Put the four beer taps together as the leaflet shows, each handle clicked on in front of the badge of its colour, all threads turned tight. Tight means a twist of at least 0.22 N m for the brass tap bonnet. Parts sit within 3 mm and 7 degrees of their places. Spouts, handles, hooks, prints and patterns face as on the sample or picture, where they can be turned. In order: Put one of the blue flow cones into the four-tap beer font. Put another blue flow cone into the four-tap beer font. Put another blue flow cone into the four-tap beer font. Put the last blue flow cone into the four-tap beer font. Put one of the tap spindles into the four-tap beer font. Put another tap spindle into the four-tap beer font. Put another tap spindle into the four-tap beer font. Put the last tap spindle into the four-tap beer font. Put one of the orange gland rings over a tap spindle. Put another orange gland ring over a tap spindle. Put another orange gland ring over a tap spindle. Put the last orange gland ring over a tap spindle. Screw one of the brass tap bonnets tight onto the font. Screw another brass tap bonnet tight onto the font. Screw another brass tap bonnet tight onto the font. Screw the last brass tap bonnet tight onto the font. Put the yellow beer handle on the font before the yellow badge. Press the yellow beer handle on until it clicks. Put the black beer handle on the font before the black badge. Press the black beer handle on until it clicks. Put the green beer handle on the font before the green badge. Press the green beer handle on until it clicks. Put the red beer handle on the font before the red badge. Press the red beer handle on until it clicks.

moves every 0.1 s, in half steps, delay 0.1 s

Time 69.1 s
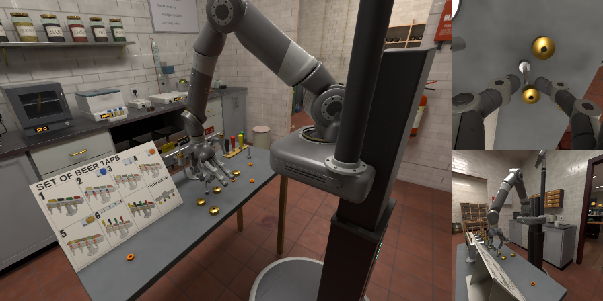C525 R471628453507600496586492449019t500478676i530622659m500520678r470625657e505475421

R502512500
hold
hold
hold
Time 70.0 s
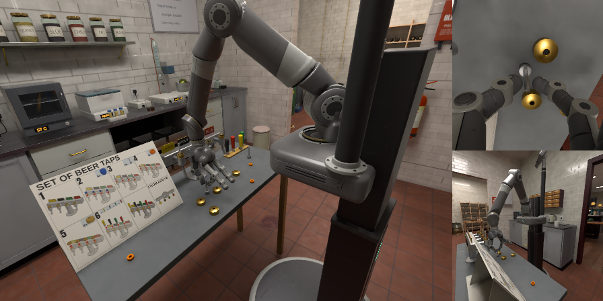C525 R471631453507600496586492449011t500482676i530621660m500516678r470625657e503477422

Rt500505500m500495500
Rt500501500m500499500
Rt500503499i500503497m500495498r500499501
Rt500505497i500500499m500490495r500494505
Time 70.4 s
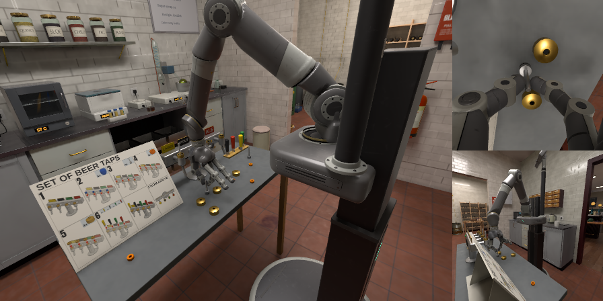C525 R471631453507600496586492449005t500485676i530620661m500513679r470625657e503477421

Rt500507496i500496504m500488494r500493506
R500498500i500494505r500492506
R500486500t500508497i500494505m500489496r500492506
R502472500i500494504r500492506
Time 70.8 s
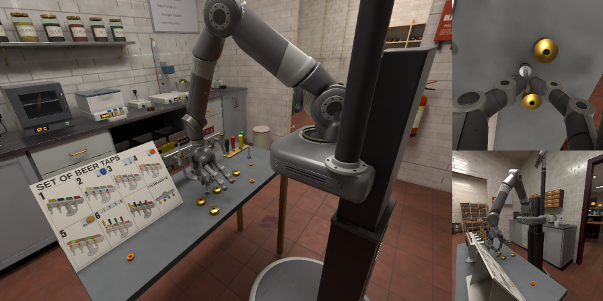C525 R471631453507600496586492449003t500485675i530616665m500512677r470618662e503477421

R506448504i500495504r500492505
R509428511500498500500i500495503r500492505
R513414517498490500500i500494503m500488495r500492505
R521410521498482498500i500496503r500492505
